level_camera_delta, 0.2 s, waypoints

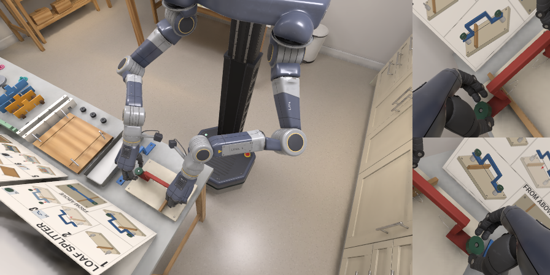R -269 781 350, 1 100 0, -36 0 -93, 33, tips 16 22 124, 24 70 125, 7 70 125, -10 41 58, -22 41 52. L -97 781 253, 0 100 0, 63 0 78, 33, tips 16 -22 124, 24 -71 125, 6 -71 125, -9 -41 59, -21 -40 53. Base. Camera 847, 0 84 55, 100 -1 0

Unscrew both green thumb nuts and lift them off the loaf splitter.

R485501511500501501501t499500500i500501500m500500500r500500502l500500502 L492500513501501500501t500500500i500500500m500501500r500500503l500502503 B500500500
